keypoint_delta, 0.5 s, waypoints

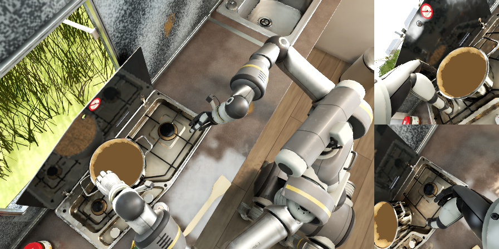R 2 849 324, -77 43 -47, 2 75 66, 41, tips 12 13 104, 18 67 105, 3 67 105, -10 68 102, -23 69 91. L -253 832 116, -18 98 1, 70 14 -70, 81, tips 13 10 103, 18 -89 104, 3 -90 105, -11 -90 102, -24 -88 86. Camera 1933, -2 93 37, 100 2 0

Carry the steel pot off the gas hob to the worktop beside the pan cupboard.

R420567409447429590463461547t500500500i500500500m500501500r500500500 L400529498485499495496496504
